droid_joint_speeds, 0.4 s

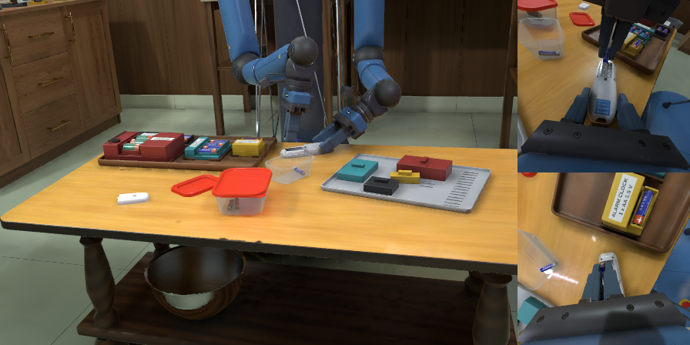R joints -31 9 103 -14 -113 -79, 445 -50 57, 10 -20 -98, -96 -26 -5, 9. L joints 1 -11 101 57 -78 98, 416 36 22, 22 -82 -53, -97 -26 0, 49. Torso joints 327. Base. Camera 1871 -58 505, -93 -5 -36, -3 100 -6

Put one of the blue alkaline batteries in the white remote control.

[0.00, 0.01, -0.04, 0.00, 0.00, 0.00, 1.00, 0.00, 0.00, 0.00, 0.00, 0.00, 0.00, 0.58, 0.000, 0.000, 0.000, 0.000]
